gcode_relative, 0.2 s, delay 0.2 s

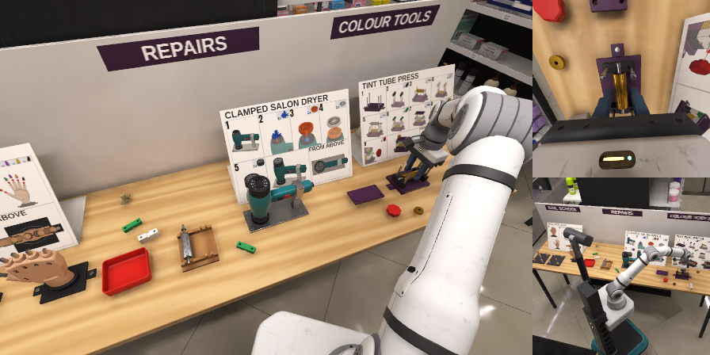R 699 -166 52, 0 -1 -100, 82 57 -1, 34. Base. Camera 1 170 669, 65 17 -74, 25 -97 0

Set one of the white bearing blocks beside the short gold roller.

G91 G1 X-7.1 Y-18.2 Z32.2 A0.2 B-0.1 C1.1 S70.1
